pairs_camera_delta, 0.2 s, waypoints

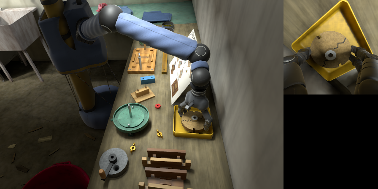R 261 124 959, 9 74 67, -66 -46 59, 114, tips 0 -70 177, 15 67 178, -15 66 178. Base. Camera 796, -9 -74 -67

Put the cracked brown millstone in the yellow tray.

position x=+1 y=+9 z=+10 rotation rx=-0.1 ry=+0.1 rz=-0.1 grip=-15 thumb thumb_x=+0 thumb_y=+40 thumb_z=-3 index index_x=+0 index_y=-33 index_z=-1 middle middle_x=+0 middle_y=-31 middle_z=-1 | base forward=+0 left=+1 turn_left=+0.0
